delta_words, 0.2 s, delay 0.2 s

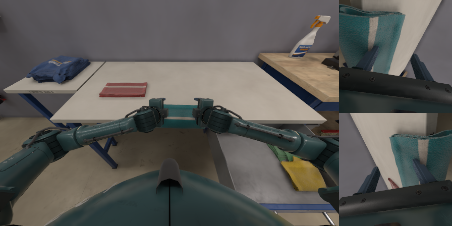R 131 379 403, -11 52 84, -2 85 -53, 75. L -31 380 404, 21 52 83, 0 -85 53, 74. Base. Head 0 46. Camera 1257, 0 72 70, 100 0 0

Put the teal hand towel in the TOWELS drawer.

R right 1 up 23 near 16 tipaway 1 tipright 1 open 4 L right 0 tipaway 0 open 1 E500500
